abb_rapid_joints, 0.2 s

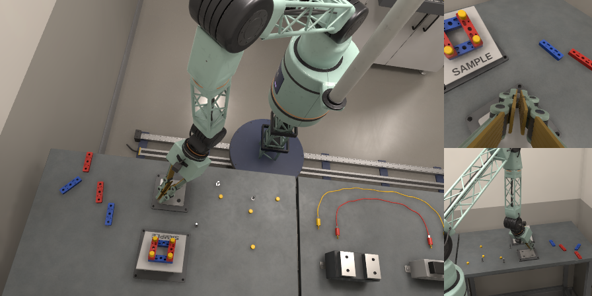R joints -47 57 128 0 -41 0, 552 565 50, 40 43 -81, 74 -68 0, 6. Torso joints 347. Base. Camera 443 903 1226, -7 -43 -90, -99 -8 12
MoveAbsJ [-47.1,56.5,128.4,-0.4,-40.9,0.2], vmax, fine, tool0;
g_MoveTo 5.7;
Set_torso [346.8];
Set_base [0.0,0.0,0.0];

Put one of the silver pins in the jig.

MoveAbsJ [-47.1,56.5,128.5,-0.5,-40.9,0.2], vmax, fine, tool0;
g_MoveTo 21.0;
